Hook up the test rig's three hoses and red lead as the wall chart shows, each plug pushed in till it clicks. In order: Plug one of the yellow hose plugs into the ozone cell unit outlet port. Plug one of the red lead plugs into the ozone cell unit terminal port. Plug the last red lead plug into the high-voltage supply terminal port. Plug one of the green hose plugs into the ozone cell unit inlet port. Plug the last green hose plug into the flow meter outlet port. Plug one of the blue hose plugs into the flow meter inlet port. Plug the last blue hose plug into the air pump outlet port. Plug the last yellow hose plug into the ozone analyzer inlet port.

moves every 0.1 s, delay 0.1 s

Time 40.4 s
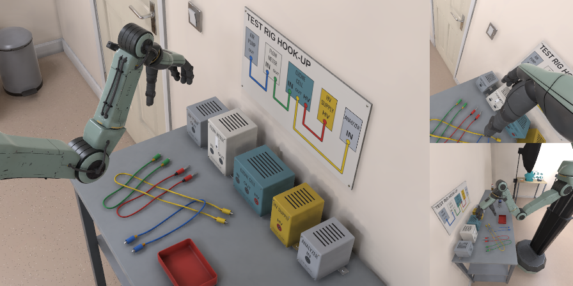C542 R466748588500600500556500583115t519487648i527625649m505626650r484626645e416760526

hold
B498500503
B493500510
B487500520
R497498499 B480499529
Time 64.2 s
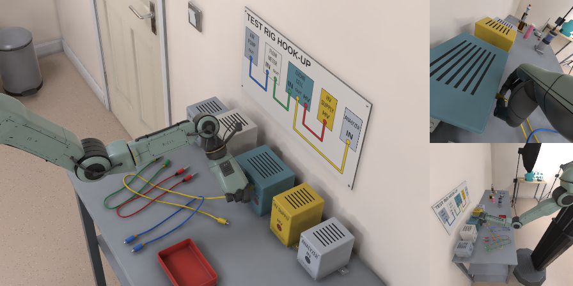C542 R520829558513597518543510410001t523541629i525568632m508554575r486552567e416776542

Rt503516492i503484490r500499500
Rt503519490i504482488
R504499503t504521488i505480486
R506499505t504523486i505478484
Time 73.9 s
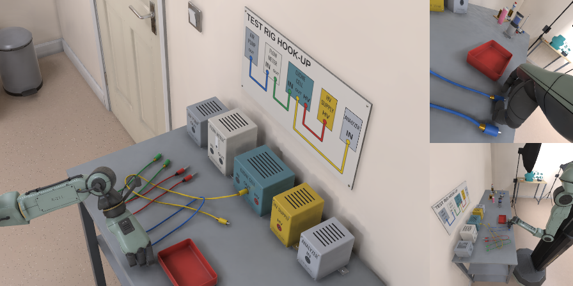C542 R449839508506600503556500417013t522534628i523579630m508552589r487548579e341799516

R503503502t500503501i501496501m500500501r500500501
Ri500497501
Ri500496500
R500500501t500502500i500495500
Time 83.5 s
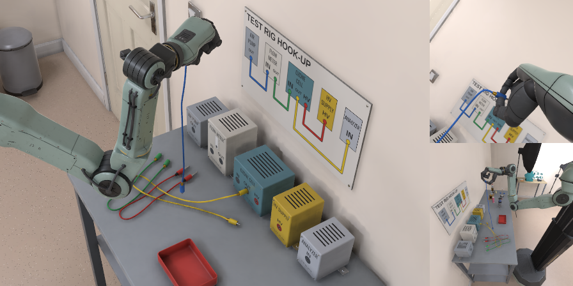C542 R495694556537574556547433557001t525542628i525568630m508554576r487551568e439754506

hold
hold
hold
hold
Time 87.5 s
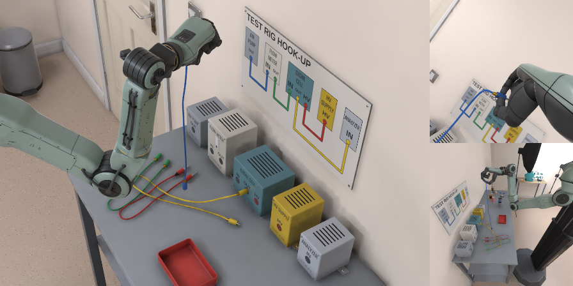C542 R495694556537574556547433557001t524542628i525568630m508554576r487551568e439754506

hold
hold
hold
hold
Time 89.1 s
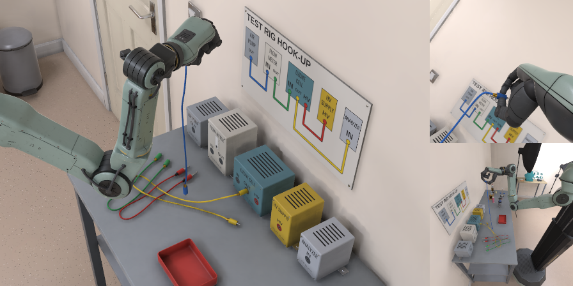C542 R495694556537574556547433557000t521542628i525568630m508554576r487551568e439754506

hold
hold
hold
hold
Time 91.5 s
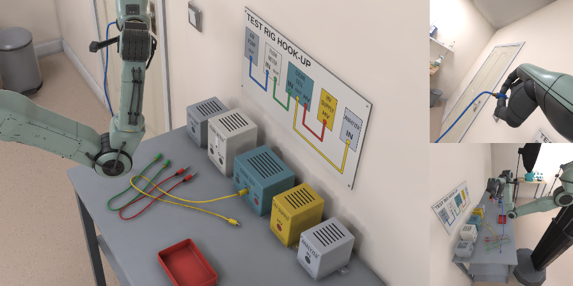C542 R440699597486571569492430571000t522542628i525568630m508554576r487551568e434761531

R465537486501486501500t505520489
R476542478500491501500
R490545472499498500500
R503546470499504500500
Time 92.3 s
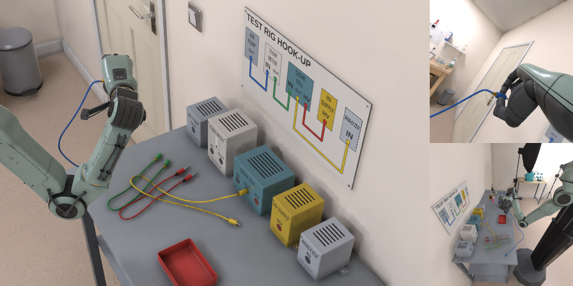C542 R431735576484570569491429570001t524542628i525568630m508554576r487551568e404787518

R518543469498512500500
R518543469498513500500
R518542469498513499500
R519542469498513499500
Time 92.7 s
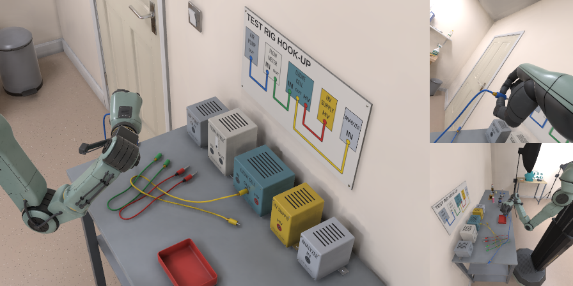C542 R441756561499571570506430571001t524542628i525568630m508554576r487551568e383796512

R519543469498513500500
R519543470498512500500
R519544471498512500500
R520545477497512501500
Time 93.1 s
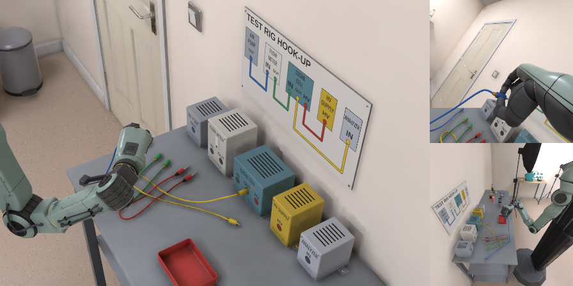C542 R448772549510572569518431570001t524542628i525568630m508554576r487551568e374798511

R522548487495510501500
R524548501493506501500
R524545516492502502500
R523541528491499503500
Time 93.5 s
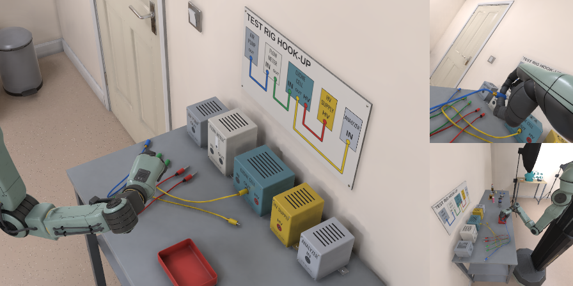C542 R459796547515577562528437572001t524542628i525568630m508554576r487551568e370799513

R521536537490497503500
R519532541490496502500
R519531543491495502500
R519530544491495502500
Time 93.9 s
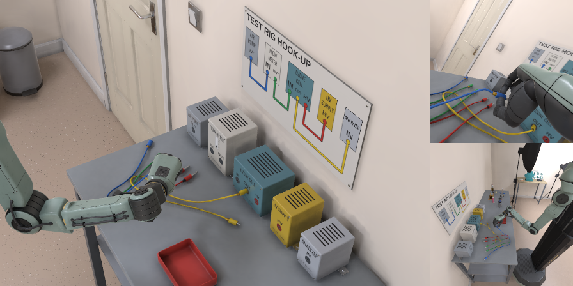C542 R467812563507585551525449582001t524542628i525568630m508554576r487551568e377797516

R519531544490495502500
R513529544490492501500
R502527546489487501500
R486522545487481500500
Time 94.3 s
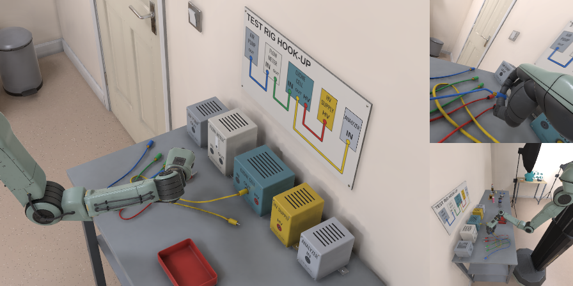C542 R472825582498593538514463592001t524542628i525568630m508554576r487551568e389794522

R468514539487476499500
R456508533488473498500
R451506529488472498500
R451505527488472497500
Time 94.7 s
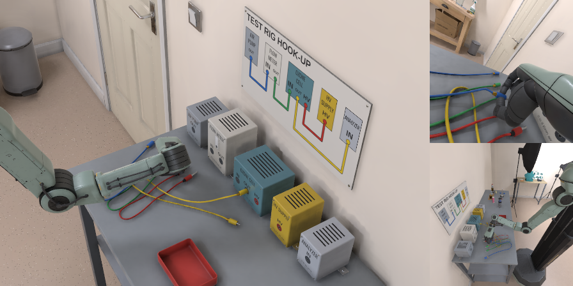C542 R454831596489598516477482595001t524542628i525568630m508554576r487551568e392792531

R453505526489474496500
R458505524491476496500
R464507520493480497500
R473510514495485498500
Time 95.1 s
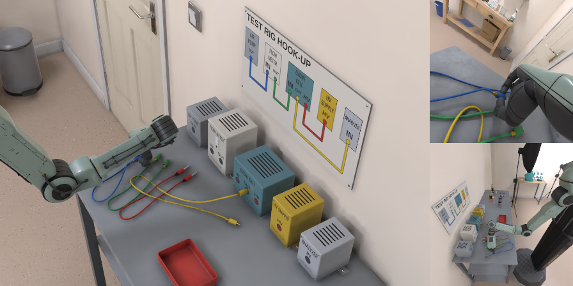C542 R436834605493600499444497583001t524542628i525568630m508554576r487551568e389791539

R483514508498490499500
R491513505500495500500
R496509502500498500500
R498505501
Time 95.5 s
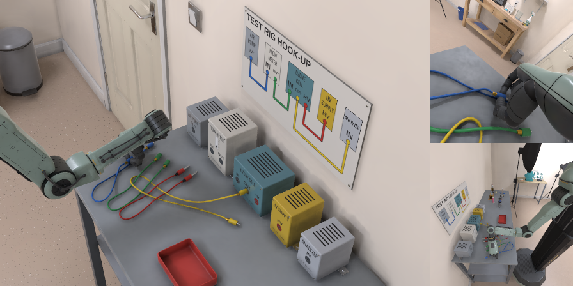C542 R431839607494600496436500577001t524542628i525568630m508554576r487551568e388792541

R499502500
hold
Rt502522488i504479487
hold
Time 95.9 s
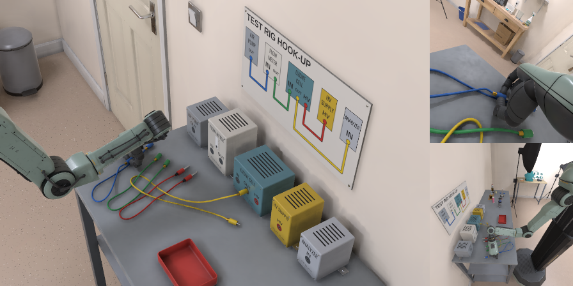C542 R431840607495600496436500576001t524542628i525568630m508554576r487551568e388792541

R500498500
R499494501
R497493505
R492495511
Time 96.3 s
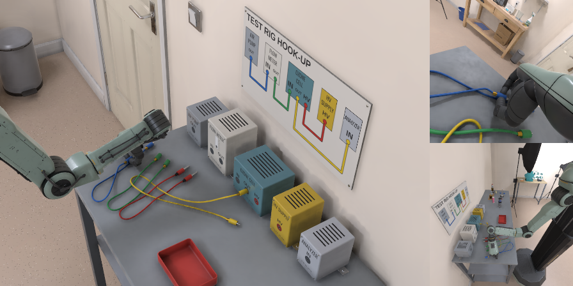C542 R430838608495600496436500576000t524542628i525568630m508554576r487551568e388792541

R490498515
R490502514
R493505510
R497506505
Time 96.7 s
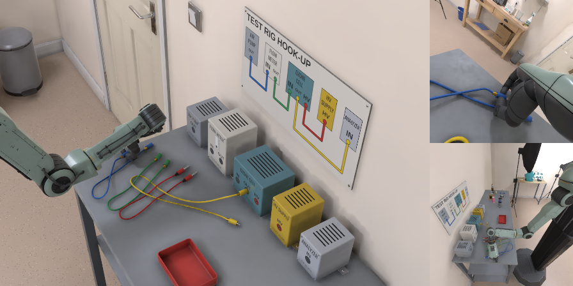C542 R427839614495600495436500576000t524542628i525568630m508554576r487551568e386791543

R499505501
hold
hold
hold
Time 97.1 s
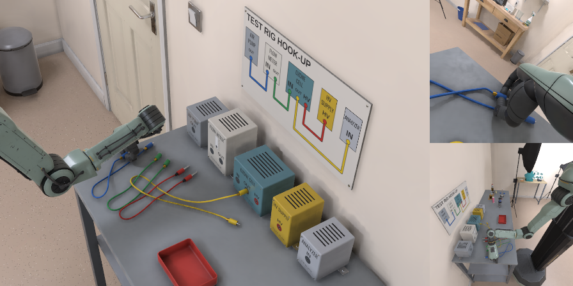C542 R426840614495600496436500576000t524542628i525568630m508554576r487551568e386792543

R500500500
Rt501520489i504481488
Rt500511494i502490494m500498505r500499504
Rt499499499i500503499m500498510r500497508
Rt499494501i499509500m500499513r500498507
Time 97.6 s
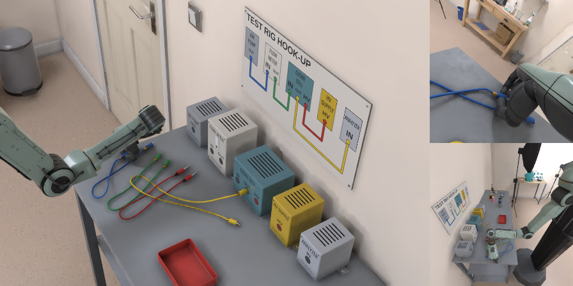C542 R426840614495600496436500577000t523541628i524569630m508553578r487551570e386792543

Rt499493502i499509501m500500509r500499507
Rt500494501i499507501m500500504r500500506
Rt500498500i500502500m500500501
Rr500500502
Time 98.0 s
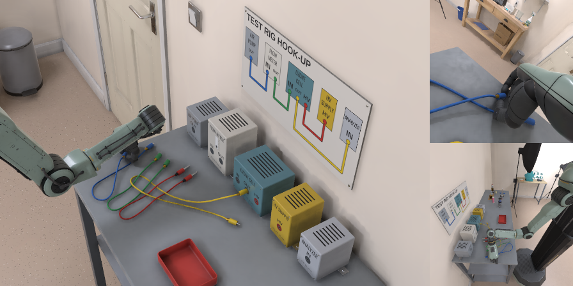C542 R426840614495600496436500577012t522535629i523578630m508552589r487549579e386792543

hold
Rt500504499i500497499m500500499r500500498
R500499500t500501500i499500500m500500501r500499500
Rt500502500i500499500m499500500
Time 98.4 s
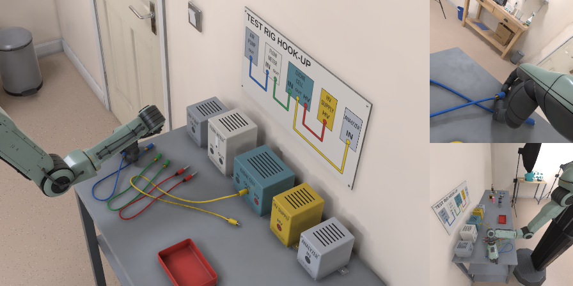C542 R426840614495600496436500577011t522535628i524578630m508552589r487549580e386792543

R500496500t500504499i500497499m500500497r500500498
R500491500t501505498i501495498r500500496
R500483500t500503499i500496499m500500496
R500474500t500499500i500500501m500500496r500500496
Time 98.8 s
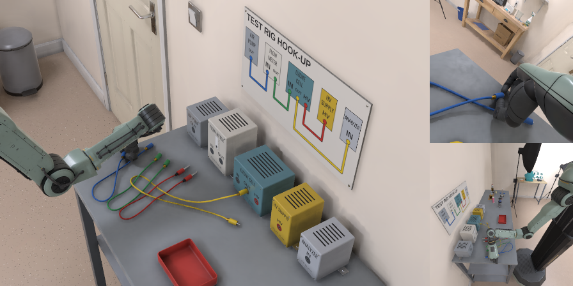C542 R426838614495600496436500577005t522540628i524575629m508552587r487548577e386791543

R505470496500501500500t500498501r500500498
R516471488500505500500t500496501i500504501m500500501r500500501
R528477479500509500500t500494501i499505501r500500505
R539488470500513501500t500494501i499505501m500500506r500500505
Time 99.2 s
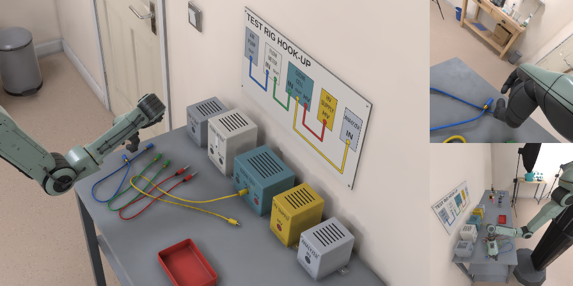C542 R429826612495600496438500579006t522538628i524575630m508552583r487548574e388791543

R544496464499515501500
R546499462499516500500i500502500
R546499463500516500500t500499500
R546498463500516500500
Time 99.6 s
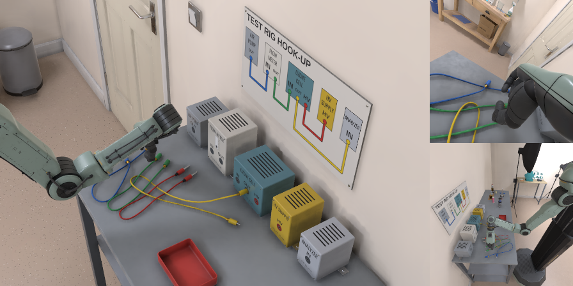C542 R448822597493600498457499590014t522533629i523580631m508552589r487548579e395790537

R546498463499516499500
R546499463499516499500
R546499463499516499500
R546498463499516499500
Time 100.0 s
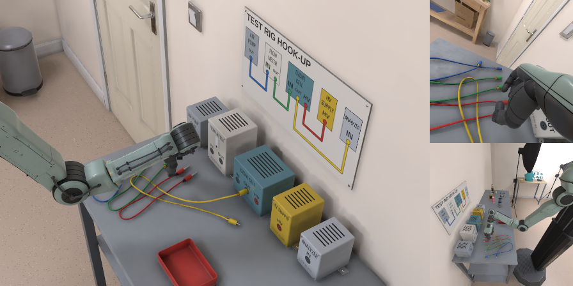C542 R467822581493600500480499598015t522532629i523581631m508552589r487548579e403787531

R546498463499516499500
R546498463499516499500
R546498463499516499500
R547498463499516499500
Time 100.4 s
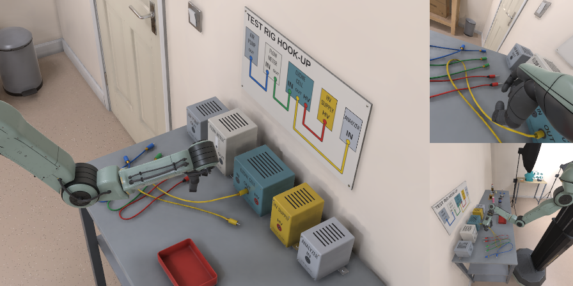C542 R487821564492600501504500600015t522532629i523581631m508552589r487548579e412782524

R546499463500516499500
R546500463500516499500
R542506466499516499500
R536514472499515499500
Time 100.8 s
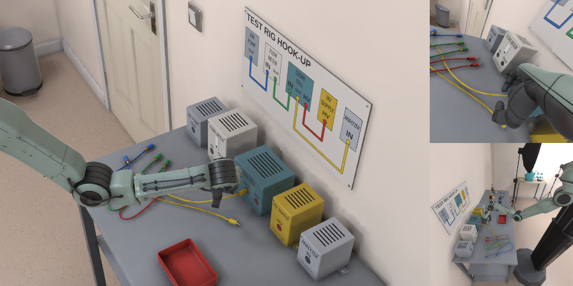C542 R507820547492600503528500596015t522532629i523581631m508552589r487548579e423774517

R526521479499512498500
R517522486499509498500
R511518492499507498500
R506512496500504499500
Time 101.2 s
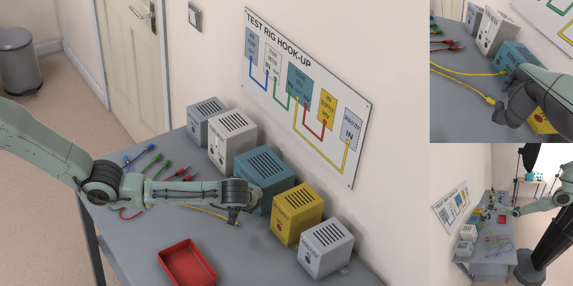C542 R520829537493600504547500588015t522532629i523581631m508552589r487548579e429767512

R503507499500502499500
hold
hold
hold
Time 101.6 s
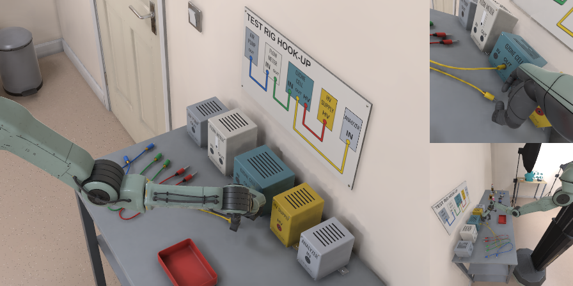C542 R521832536493600504549500587015t522532629i523581631m508552589r487548579e429767512

hold
R496504503
R492508505
R490510506
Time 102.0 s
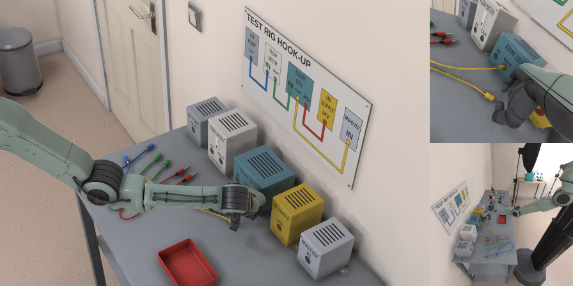C542 R520833537494600504549500587015t522532629i523581631m508552589r487548579e427769512

R490510505i500499500
R492511504
R495510503t500502500i500498500
R497509501t500503500
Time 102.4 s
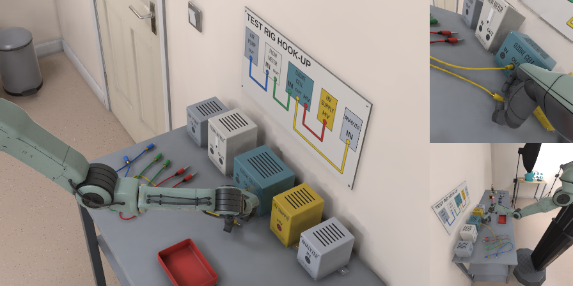C542 R517837539494600504549500587015t522532629i523580631m508552589r487548579e424772513

R498508500t500505498i500495498m500500499r500500499
R500505500t499500500i500499500m500500501r500500501
R500503500t500502500i501496500
R500502500t500502501i500496501m500500501r500500501
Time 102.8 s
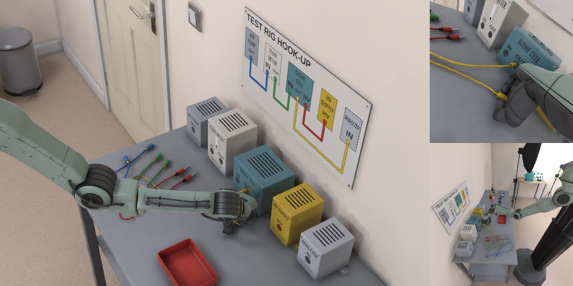C542 R516840539494600504549500587009t522536628i524577630m508552589r487548579e424772513

hold
Rt500503500i500496500
Rt500503500i501495500
hold
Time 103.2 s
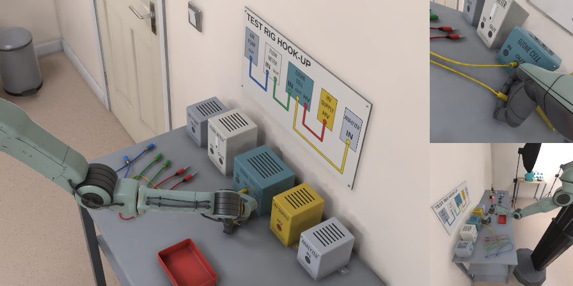C542 R516840539494600504549500587005t522538629i524572630m508552590r487548580e424772513

Rt500502500i500496500
R499500500t501505497i501494497m500500498r500501498
R499495499t502514492i503487492m500499496r500500496
R498488497t503521488i504481487
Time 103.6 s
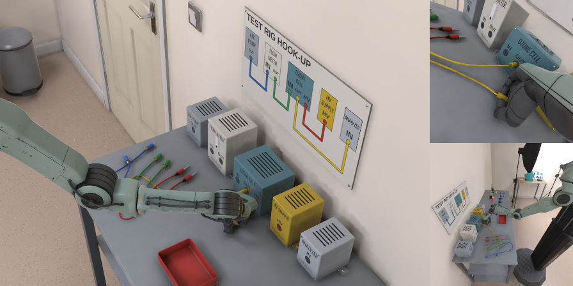C542 R516840539494600504549500587002t522540628i525569630m508552589r487549579e424773513

R498483488500501500500t502519489m500500496r500500496
R497482477500502500500t503520490i502480489m500500496r500500497
R496485463500503500500m500500496r500500497
R495491452500504501500m500500496r500500497
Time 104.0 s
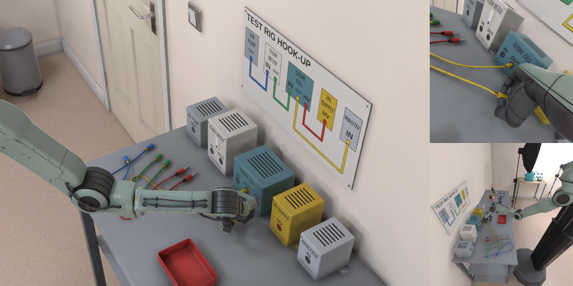C542 R515833532495600504551500586000t522542627i526568629m508552584r487548574e421775509

R495494448500505501500m500500496r500501497
R495495448500504500500
R494498453500499500500i503481487m500500497r500501497
R495502463500493501500
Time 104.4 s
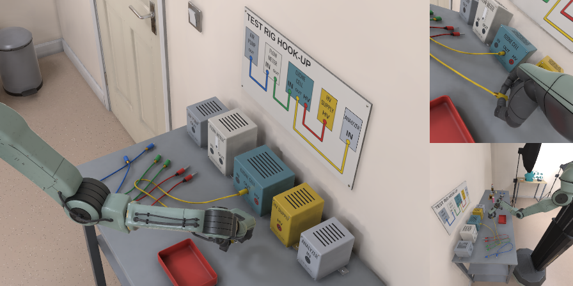C542 R513831512495600504556499583000t522542627i526568630m508552579r487549571e419775502

R497509491499484501500m500501498r500501497
R500515518499478500500
R501518527499481500500
R500516521499488500500m500502499r500502499
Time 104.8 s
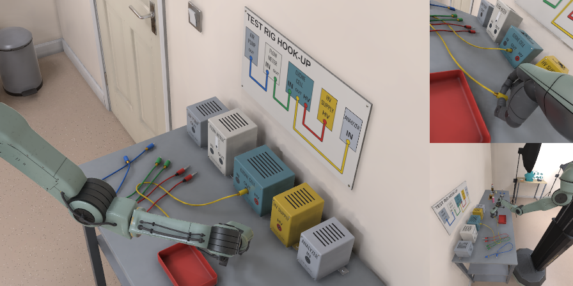C542 R511834506494600503537499593000t522542627i525568630m508552577r487550568e426768498

R500511512500494500500
R500506505
R501503501
hold
